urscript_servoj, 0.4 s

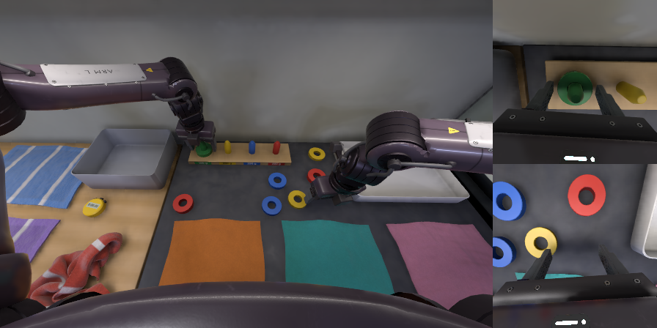R joints 123 61 -127 135 -70 -3 152, 378 -225 37, 17 2 -99, 14 -99 0, 80. L joints 110 29 -119 88 -65 10 144, 577 156 43, 17 -2 -98, -9 -100 0, 72. Torso joints 638. Base. Head 0 52. Camera 131 -1 521, 61 0 -79, 0 -100 0
servoj([2.1432, 1.0671, -2.2114, 2.3607, -1.2153, -0.0586, 2.6524]) # right
rq_move(70) # right
servoj([1.9210, 0.5104, -2.0824, 1.5381, -1.1354, 0.1722, 2.5127]) # left
rq_move(88) # left
set_torso([0.638])
set_base([0.000, 0.000, 0.0000])
set_head([0.0012, 0.9089])

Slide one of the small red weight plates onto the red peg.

servoj([2.1437, 1.0672, -2.2112, 2.3620, -1.2158, -0.0589, 2.6534]) # right
servoj([1.9723, 0.5696, -2.0453, 1.6567, -1.1901, 0.1650, 2.5605]) # left
set_head([-0.0012, 0.9082])
